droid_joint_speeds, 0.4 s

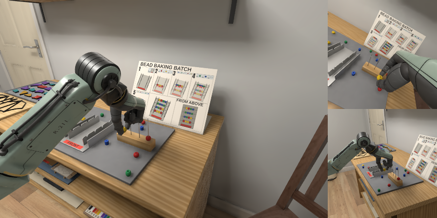R joints 33 3 122 22 -93 -12, 515 -158 893, 4 18 -98, 99 -17 1, 5, tips 19 39 149, 21 74 150, 8 53 81, -14 50 73. Torso joints 636. Base. Camera 90 -430 1208, 85 27 -45, 30 -95 1

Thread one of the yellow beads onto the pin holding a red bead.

[0.18, 0.53, -0.39, 0.10, -0.19, -0.07, 1.00, 0.001, 0.003, -0.002, 0.000, 0.000, 0.000, 0.000, 0.002, -0.003, 0.000, 0.000, -0.003, 0.000, 0.000, 0.000, 0.000]
